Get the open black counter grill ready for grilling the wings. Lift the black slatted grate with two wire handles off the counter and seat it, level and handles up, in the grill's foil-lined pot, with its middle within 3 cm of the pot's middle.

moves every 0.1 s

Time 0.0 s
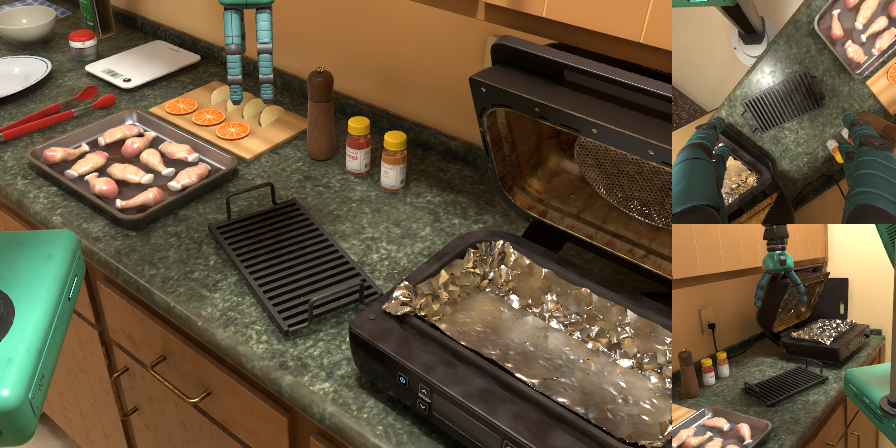C536 R470595471500600500492500600126t518426647i518574647m482574647r482426647e417517418

hold
Rt500498499i500503499m500503499r500497499
Rt500490495i500510495m500510495r500490495
Rt500481488i500520489m500520489r500480489
Rt500476483i500524485m500524485r500476485
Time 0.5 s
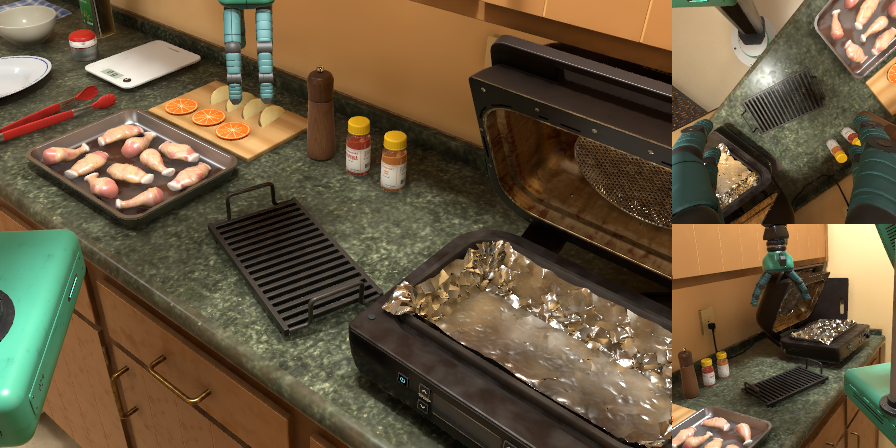C536 R470595471500600500492500600126t518411638i518588640m482588640r482412640e417517418

Rt500483486i500519487m500519487r500481487
hold
Rt500498497i500504496m500504496r500496496
hold
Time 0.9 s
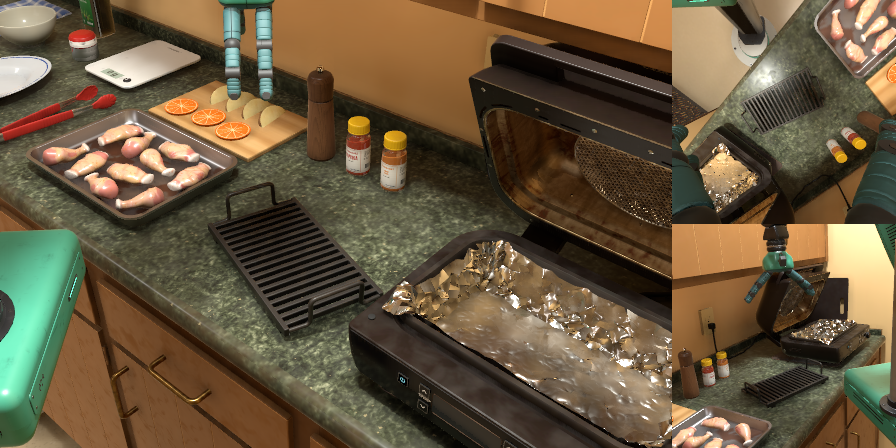C536 R470595471500600500492500600126t518399627i518602629m482602629r482398629e417517418

hold
R501505500500499500500
R502512500499497500500
R504524500498495499500
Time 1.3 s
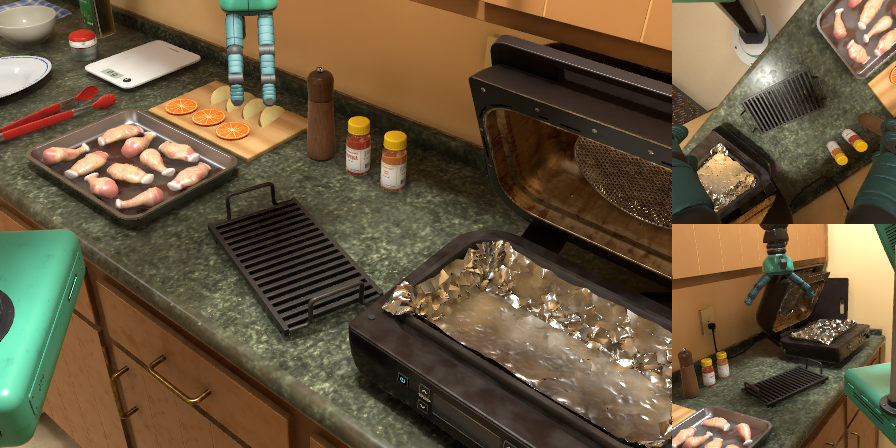C536 R470598471500600499490501599126t518399627i518603629m482603629r482397629e418517419

R505535501497493498500
R506545501497491497500
R507550501497489497500
R508553501497488497500
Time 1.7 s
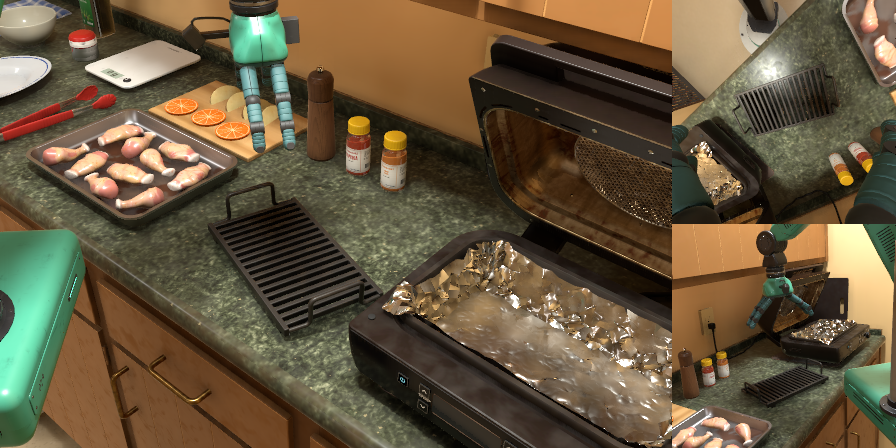C536 R472614471503600495479505598126t518399627i518603628m482603628r482397628e422520424

R508555501496488497500
R508555501496488497500
R508555500497488497500
R507551500498489496500
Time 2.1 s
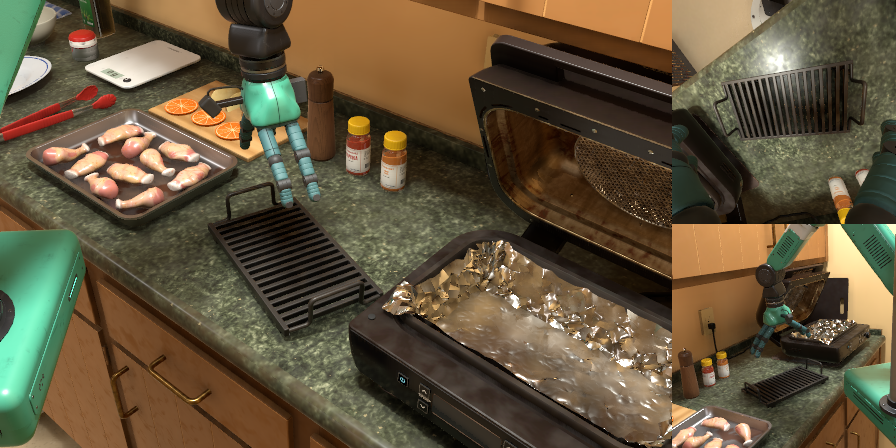C536 R476636471508599491463511592126t518399627i518603628m482603628r482397628e430527433

R506547500498490496500
R505537501498492497500
R504526501499495498500
R502514500499497499500
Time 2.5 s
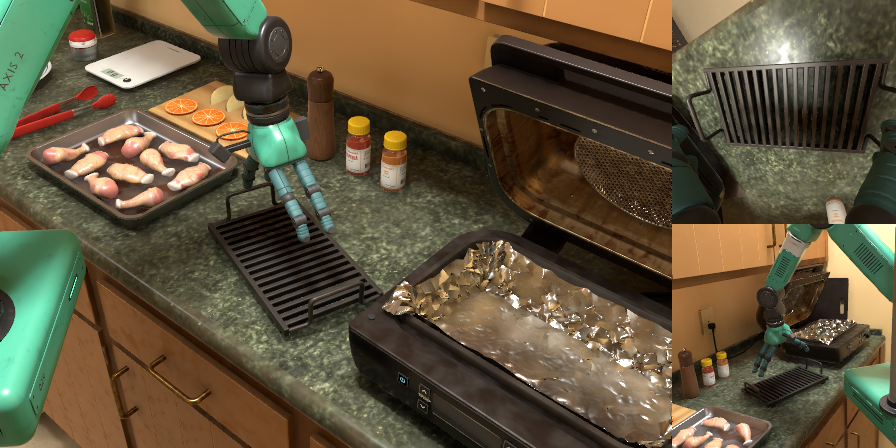C536 R478652472513599490453515587126t518399627i518603628m482603628r482397628e436534440

hold
hold
R500501500
R498506502
